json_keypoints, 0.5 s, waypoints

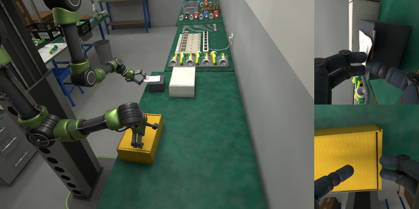R 428 -97 134, -7 0 -100, -4 -100 0, 37, tips 0 -28 129, 12 26 131, -12 26 131. L 308 505 86, 96 7 -27, -27 -2 -96, 0, tips 0 6 129, 12 -8 130, -12 -7 131. Base. Camera 669 -631 796, -20 75 -63, 98 17 -11
{"right": {"points": [437.0, -97.1, 254.1, 429.6, -68.3, 134.4, 427.3, -125.2, 134.4], "thumb": [0.0, -27.6, 129.0], "index": [11.5, 26.4, 130.6], "middle": [-11.5, 26.5, 130.7]}, "left": {"points": [193.0, 495.9, 117.5, 305.7, 504.4, 75.9, 311.0, 504.8, 95.1], "thumb": [0.0, 6.1, 128.8], "index": [11.5, -7.7, 130.2], "middle": [-11.5, -6.8, 130.6]}, "base": [0.0, 0.0, 0.000]}

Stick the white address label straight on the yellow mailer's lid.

{"right": {"points": [435.8, -97.9, 254.8, 429.1, -68.6, 135.2, 426.8, -125.5, 135.0], "thumb": [0.0, -27.8, 129.1], "index": [11.5, 25.8, 130.1], "middle": [-11.5, 25.7, 130.0]}, "left": {"points": [168.7, 495.1, 189.5, 281.5, 502.8, 148.0, 286.8, 503.3, 167.3], "thumb": [0.0, 3.9, 127.6], "index": [11.5, -4.8, 129.1], "middle": [-11.5, -3.3, 129.4]}, "base": [-0.2, 0.0, 0.000]}
